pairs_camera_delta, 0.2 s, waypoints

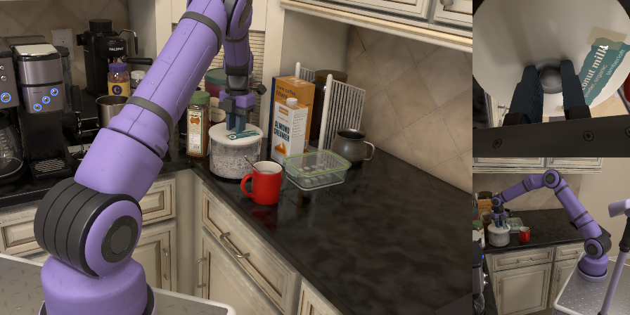R -1 -92 1368, -4 91 42, 81 27 -51, 22. Camera 641, 4 -90 -42

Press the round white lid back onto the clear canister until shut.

position x=+0 y=+1 z=+1 rotation rx=-0.2 ry=+0.3 rz=-0.5 grip=+24
